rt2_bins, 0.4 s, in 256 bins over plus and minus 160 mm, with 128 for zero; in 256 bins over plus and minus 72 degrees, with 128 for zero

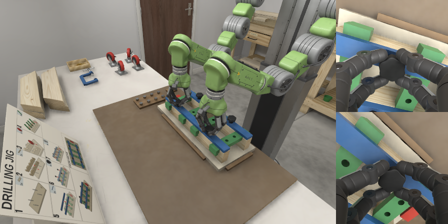R 584 -73 983, 0 0 -100, 68 -73 0, 8, tips 21 -10 144, 18 13 145, -18 10 144, -18 -10 144. L 585 138 982, 0 1 -100, 28 -96 0, 9, tips 20 12 145, 18 -13 145, -18 -11 144, -18 12 144. Base. Camera 996 522 1481, -40 -68 -61, -85 52 -1

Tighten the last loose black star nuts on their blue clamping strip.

0 128 129 128 128 128 146 191 128 102 139 128 163 145 128 163 145 128 93 145 128 128 128 128 128 146 226 129 137 131 127 113 134 127 114 133 127 142 133 128 128 128
